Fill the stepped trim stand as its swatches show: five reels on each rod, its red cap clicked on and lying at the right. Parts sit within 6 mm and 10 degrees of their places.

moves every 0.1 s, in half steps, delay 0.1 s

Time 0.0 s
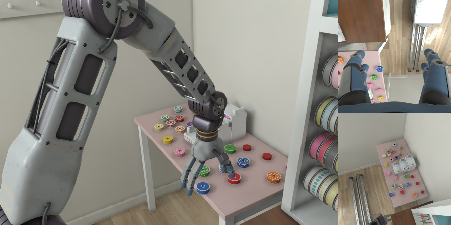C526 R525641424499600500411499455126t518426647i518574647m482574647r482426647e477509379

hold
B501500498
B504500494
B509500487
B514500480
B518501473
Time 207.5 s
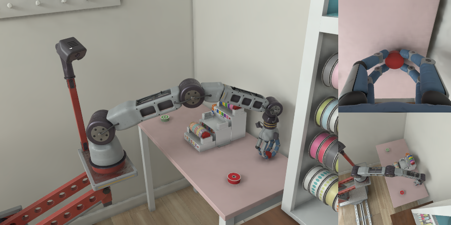C526 R611706549499600500589501545021t519481645i518518645m482519645r482480645e520618542

R489394521m500467482r500536481
R484398531
R477408547
R469416558
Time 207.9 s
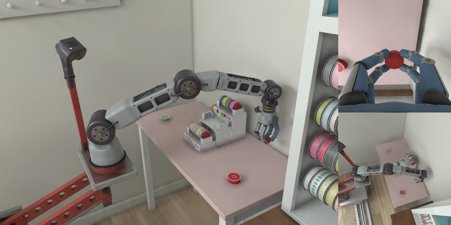C526 R609685553499600500589501545020t521482645i518518645m482517645r482481645e516607544

R464424570
R460430574
R458438580
R456444582
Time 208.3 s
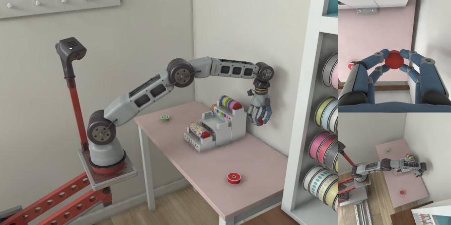C526 R601667569499600500589501545020t521482645i518518645m482517645r482481645e508594553

R455448585
R455452585
R453456587
R453460591
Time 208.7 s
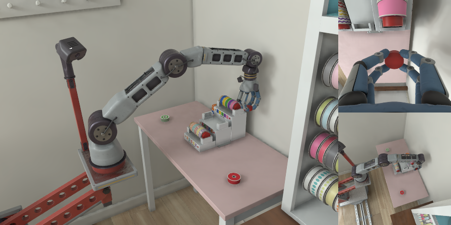C526 R591656587499600500589501545020t521482645i518518645m482517645r482481645e500586561

R451466593t497524488i501465481m501467482r501535481
R451472593i501465481m501467482r501535481
R449478593i501465481m502467482r501535481
R449482595i502465481m502467482r502535481
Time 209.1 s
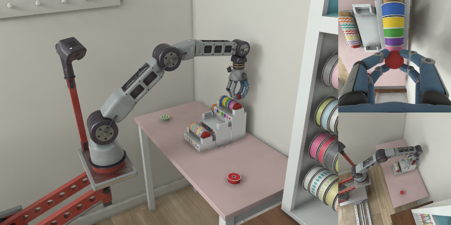C526 R582650604499600499589501545021t520482645i518518645m482518645r482481645e496583567

R449490595i502465481m502467482r502535481
R449500595i502465481m502467482r502535481
R451514591i502465481m502467482r502535481
R455528585i502465481m502467482r502535481
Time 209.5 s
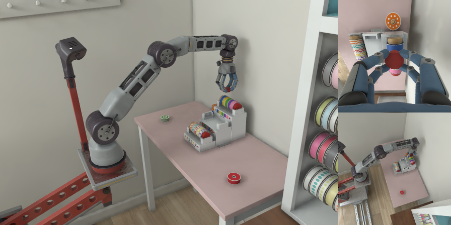C526 R572648623499600499589501545021t520482645i518518645m482518645r482481645e490582576

R462552568i502465481m502467482r502535481
R471572552i502465481m502467482r502535481
R482586531i502465481m502467482r502535481
R491586517i502465481m502467482r502536481
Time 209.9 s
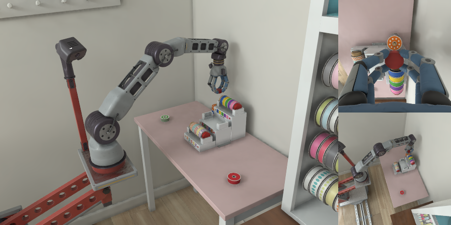C526 R563660639499600499589501545021t520482645i518518645m482518645r482481645e487585585

R496566506i502465481m502467482r502536481
R498542502502500500500i502465481m502467482r502536481
R500520500i502465480m502467482r502535480
Ri503465480m503467482r503535480
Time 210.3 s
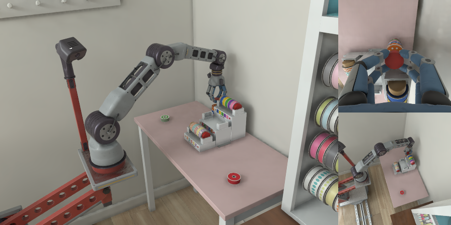C526 R562672640499600500589501545021t520482645i518518645m482518645r482481645e488587586

Ri503465481m503467483r503535481
Ri503465481m503467482r503535481
Ri503465481m503467482r503535481
R502502500i503465481m503467482r503535481
R502506498502500502500t497524488i503465481m503467482r503535481
R502510498i503465481m503467482r503535481
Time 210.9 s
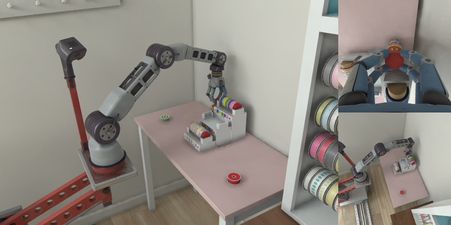C526 R562673640499600500589501545021t520482645i518518645m482518645r482481645e489587586

R500510498i503465481m503467482r503535481
R500512500i503465481m503467482r503535481
R500512500i503465481m503467482r503535481
R500512500i503465481m503467482r503535481
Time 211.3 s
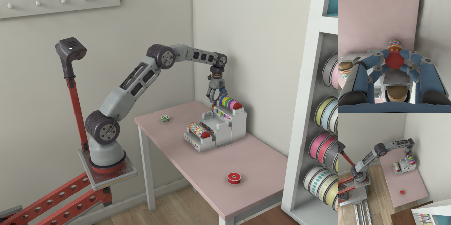C526 R562675640498600501589501545021t520482645i518519645m482518645r482481645e489588585

R500510500i503465481m503467482r503535481
R500510500i503465481m503467482r503535481
R500512500i503465481m503467482r503535481
R500514500i503465481m504467483r503535481
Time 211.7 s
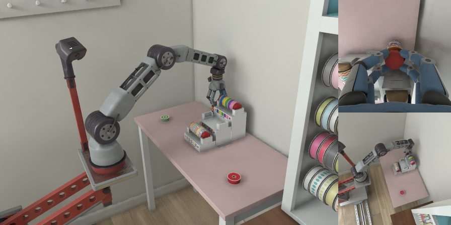C526 R562677640498600501589501545021t520482645i518518645m482518645r482481645e490589586

R500518500i504465481m504467483r504535481
R500520500i504465481m504467482r504535481
R500524500i504465481m504467482r504535481
R498528500t499523488m500466481
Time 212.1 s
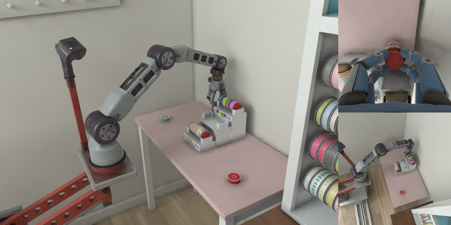C526 R562678640499600501589501545020t520482645i518518645m482518645r482481645e490589586

R498532498
R500502500500500500500
hold
hold
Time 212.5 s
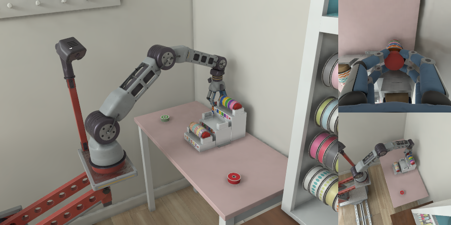C526 R563678640499600501589500545020t521483644i518518645m482517644r482482644e490589586

hold
hold
hold
R498494498500500502500t498521491i500468484m500469485r500532484
R498490498t498517493i500472487m500474488r500528487
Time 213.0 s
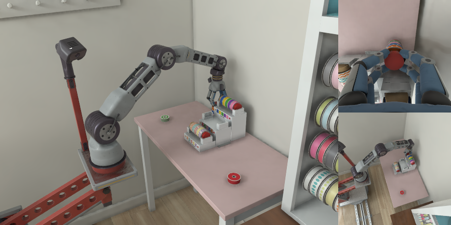C526 R562678640498600501589501545020t521483644i518518645m482517644r482482644e490589586

R500490500t498515494i500476489m500477490r500524490
Rt498513495i500478491m500479491r500522491
Rt498512495i500480492m500481492r500521492
Rt498512496i500482493m500483493r500520492
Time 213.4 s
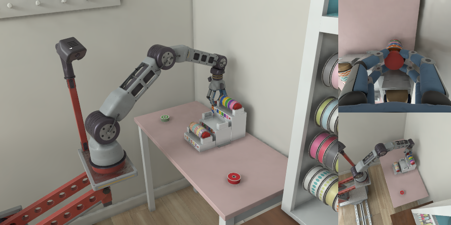C526 R562677640498600501589501545021t521482645i518518645m482517645r482481645e490589586

Rt498511496m500484494r500519493
Ri500483494m500485494r500518493
Rt499508497i500488496m500488496r500514495
R500504500t500503499i500496499m500496499r500505499
R500508500t500499500i500500499m500499500r500500499
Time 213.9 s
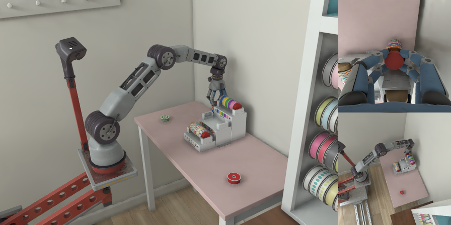C526 R562677640498600501589501545021t520481645i518519645m482517645r482480645e490589586

R500508500i500500499m500500499r500499500
Ri500500499m500501500
Rt500499500i500501500r500499500
R498500498498500500500t500497500i500502500m500503500r500498500
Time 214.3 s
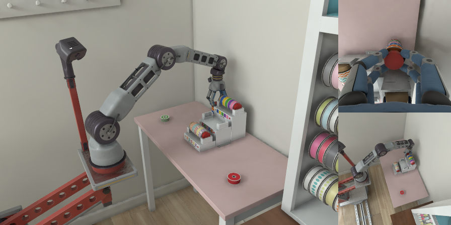C526 R562678640498600501589501545025t521479646i518521645m482519645r482478646e490589586

R498492500494500496500t499492500i500507501m500508500r500493500
R498484504488498493500t498487500i500513501m500515500r500488500
R496480506479496489500t498486501i500515501m500516501r500486501
R494486508471496486500t499488501i500514501m500514501r500487501
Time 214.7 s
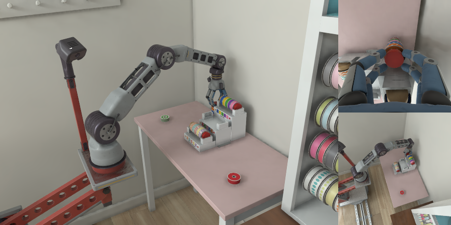C526 R562677640501600497589501546039t520472646i518527646m482526645r482472646e489589587

R493492510467496482500t499489501i500512501m500512501r500488501
R495498510467494482500t500490500i500511500m500511500r500489500
R494502508467494482500m500508500
R494506508469494482500
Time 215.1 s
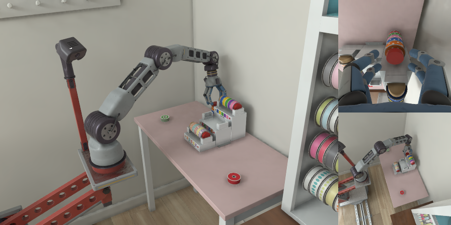C526 R561675641512596475587501549070t519457647i518542647m482542646r482457647e485592595

R493512510469494482500t500499500
R492514508467494480500
R492518508467494480500
R494522508469494480500
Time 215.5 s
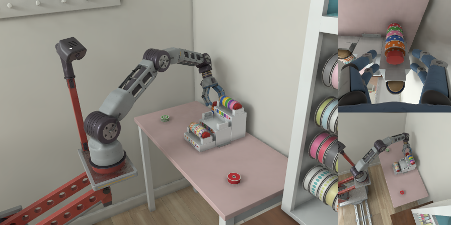C526 R560676642526585455585501552077t519453647i518547646m482547646r482453647e482597603

R494528506469494480500
R494530506469494480500
R496536506469494478500
R496542504469496478500
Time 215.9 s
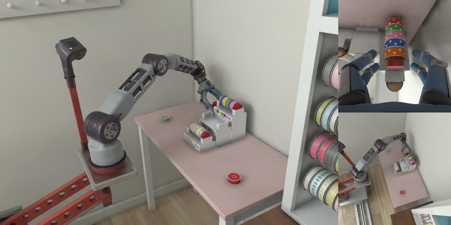C526 R560681643540569439583501556077t519453647i518547646m482547646r482453647e479606611

R496548502471496480500
R500550500475494481500
R500542498481496487500
R500530498488498493500
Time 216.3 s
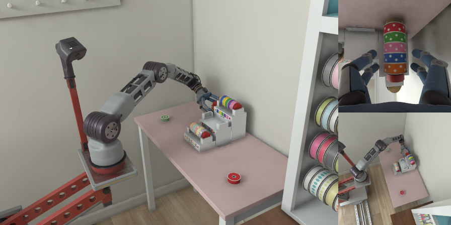C526 R559691643552546428581501559077t519453647i518547646m482547646r482453647e478621619

R502514498
hold
hold
hold
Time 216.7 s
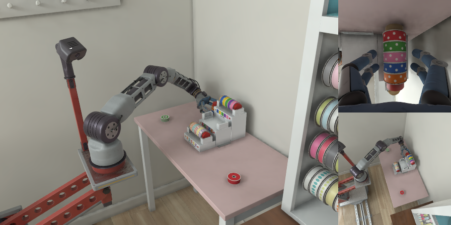C526 R560693643553542427580501559077t519453647i518547646m482547646r482453647e478623620

R502504498500500498500t500504500i500496500m500496500r500503500
R506506494t500507500i500493500m500493500r500507500
R506508494t500510500i500490500m500489500r500510500
R504504496t500511500i500488500m500488500r500512500
Rt500512500i500488500m500488500r500512500
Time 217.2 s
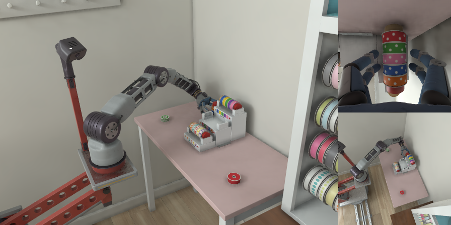C526 R561695642554542427580500559062t519461647i518539646m482539646r482460647e479623619

Rt500512500i500488500m500488500r500512500
Rt500502499i500496499m500496499r500504499
Rt500508498i500486497m500486497r500514497
Rt500515495i500475493m500476493r500525493
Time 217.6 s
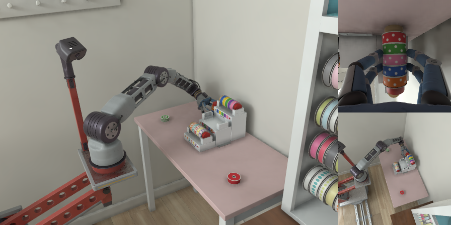C526 R561695642554542427580501559050t519468647i518534647m482533647r482466647e479623619

R500496498t500518495i500474492m500473492r500527492
R500482498
R500462500502500502500
R496446500512498503500i500476493
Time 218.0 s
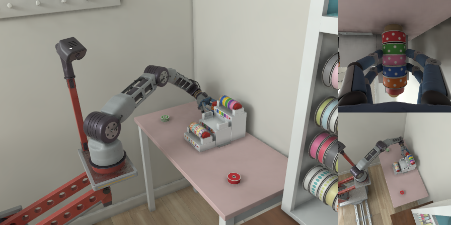C526 R561692642554542427580501560046t519469646i518531646m482532646r482468646e479620619

R492438498522496507500
R484438495529494510500
R478444493533492512500
R470450492537492512500
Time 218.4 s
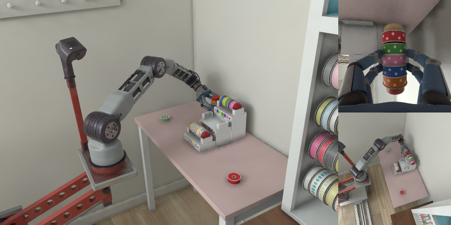C526 R558681641553556437578495562046t519469646i518531646m482532646r482468646e475600611

R465456490537494514500
R467462484537494514500
R471466478537494512500
R474468471535494512500
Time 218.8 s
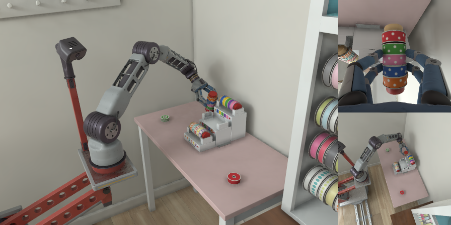C526 R552673640551573454576487563046t519469646i518531646m482532646r482468646e470584601

R478472467535492514500
R484476461537492514500
R488478459537494514500
R492482456535494512500
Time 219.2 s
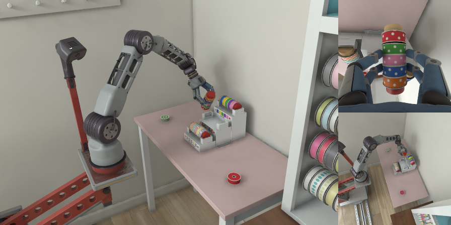C526 R547668633544588481575476562046t519469646i518531646m482532646r482468646e463565581

R496486454535492512500
R499488452535492514500
R505490452537494514500
R509494451537494514500
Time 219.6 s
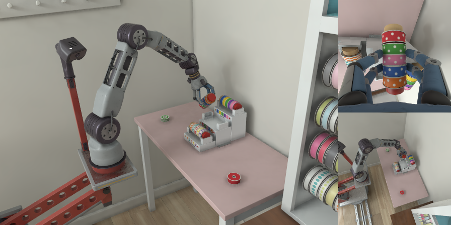C526 R546665625537593503574468559046t519469646i518531646m482532646r482468646e460559570

R511498449535492512500
R513500447535492512500
R515500447535492512500
R519504447537492514500
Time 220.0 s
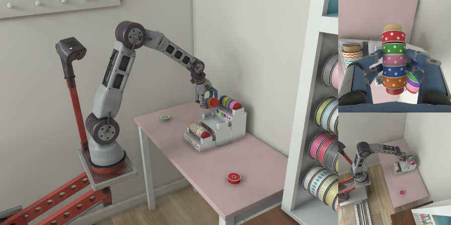C526 R549664614527591532575459552046t519469646i518531646m482532646r482468646e462555556

R519510447537492514500
R521516449535494510500
R522520455530494508500
R516526469520496507500
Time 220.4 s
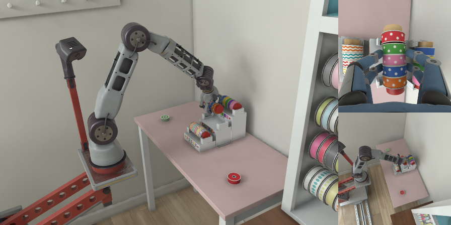C526 R552666605519583552576454546046t519469646i518531646m482532646r482468646e467557550

R509526483
R502516496
hold
hold
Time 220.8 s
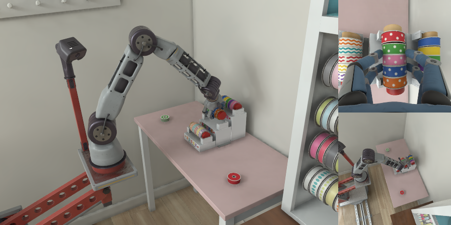C526 R554671601515579560577453543046t519469646i518531646m482532646r482468646e474560547

hold
R500504500498504498500
R502508498494508496500
R502510498494506496500
R502510500
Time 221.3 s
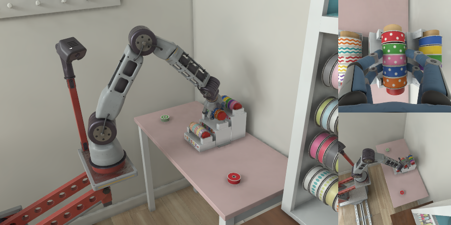C526 R554672600518580557578453541046t519469646i518531646m482532646r482468646e473560548

R500510500
R500510500
R498510502
R498510504502502500500
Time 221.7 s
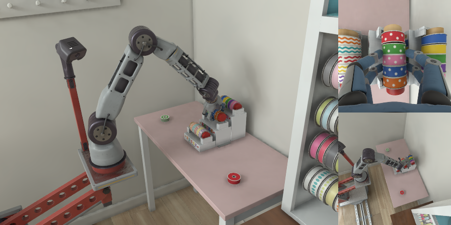C526 R555674601519580557578452541046t519469646i518531646m482532646r482468646e474561548

R498510502504502502500
R500510500504500502500
R500510498504500502500
R500510498506500502500
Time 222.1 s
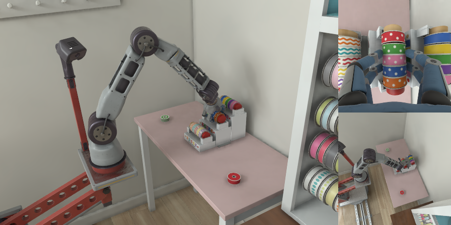C526 R554676601519579558578452540046t519469646i518531646m482532646r482468646e475561548

R500512498506500504500
R502512500504500504500
R500508500504500502500
R500504500
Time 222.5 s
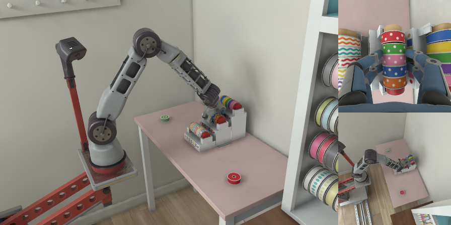C526 R554678601517577561579452538046t519469646i518531646m482532646r482468646e478563548

hold
hold
R500498498t499515496i500479494m500477493r500523493
R500500498t500507499i500490498m500489498r500511498
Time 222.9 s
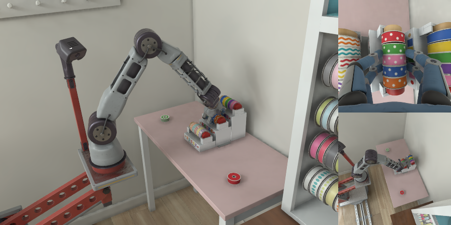C526 R554679601517577562579452538046t519469646i518531646m482532646r482468646e478563548

Rt501500500i500500501m500500501r500500501
Rt500499500i500501500m500501500r500499500
hold
R500496500t500499499i500500499m500500499r500500499
R492482494t500498500i500501500m500501500r500499500
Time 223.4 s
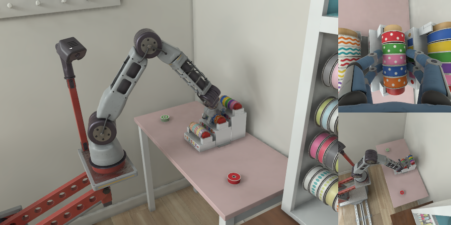C526 R554679601517577562579452537050t519467646i518533647m482534647r482465647e478563548

R483464491498498500500t500495500i500506500m500505500r500495500
R473446485496496498500t500491500i500510500m500510500r500491500
R469440484494492496500t500489500i500512500m500512500r500488500
R463444482488484495500t500489500i500512500m500512500r500489500
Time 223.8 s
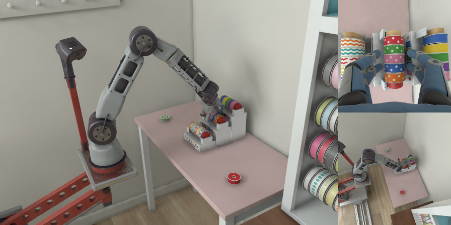C526 R551672599517577561579452539060t519462646i518537646m482538646r482461647e472559546

R461458484481476491500t500489500i500512500m500511500r500490500
R459468484477472489500m500507500
R459480482477472489500
R459488482477472489500
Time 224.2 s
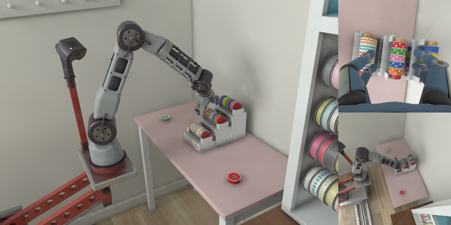C526 R542662595513584553566454559088t519448646i518552646m482552647r482448647e459553544

R457492482477470489500
R459492482475470489500
R461492484475470489500
R459494484475472489500
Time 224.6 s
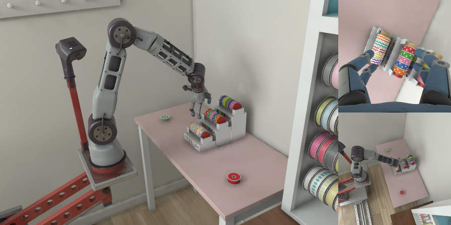C526 R534661591510590542551459576089t519447646i518553646m482553647r482447647e452550544

R459496484477472489500
R461496484477472489500
R461498484477470489500
R459496482475470489500
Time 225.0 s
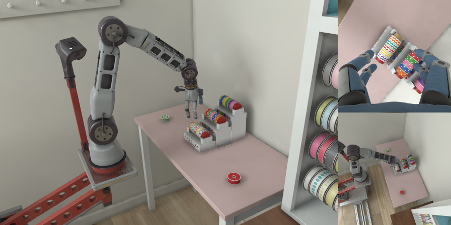C526 R526660587510595529530470590089t519447646i518553646m482553647r482447647e444548544

R457498482475472489500
R455498480477472489500
R453498481477472489500
R453498479477474489500
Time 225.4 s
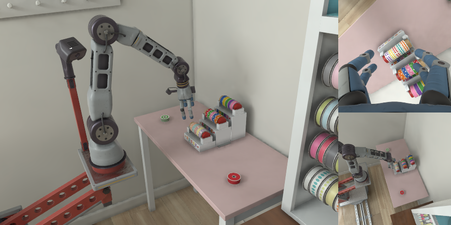C526 R516659582514598513505486599089t519447646i518553646m482553647r482447647e433546541

R455500478479476491500
R463500482486482495500
R475500489490488497500
R488500495
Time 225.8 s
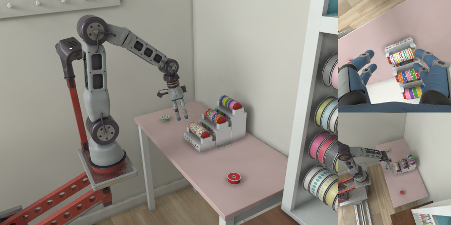C526 R507659578519598503489499599089t519447646i518553646m482553647r482447647e425545539

hold
R500500500500500500500
hold
hold
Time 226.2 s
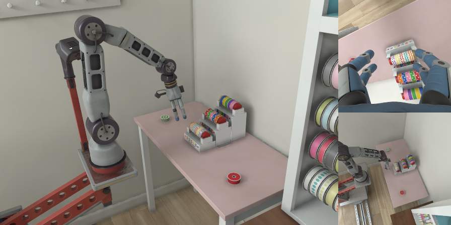C526 R507659577520598502488500599089t519447646i518553646m482553647r482447647e425545538

hold
hold
hold
hold
